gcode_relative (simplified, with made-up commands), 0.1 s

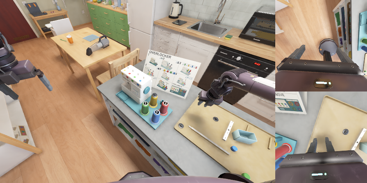R 504 -467 136, 20 -8 -98, -41 -91 -1, 29. L 466 383 397, -4 0 -100, 29 -96 -1, 110. Base. Head -6 48. Camera 134 -8 730, 66 -6 -75, -10 -100 0

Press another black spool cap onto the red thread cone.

T1 G91 G1 X-7.9 Y-21.4 Z-4.3 A0.0 B-0.1 C-3.5 S28.6
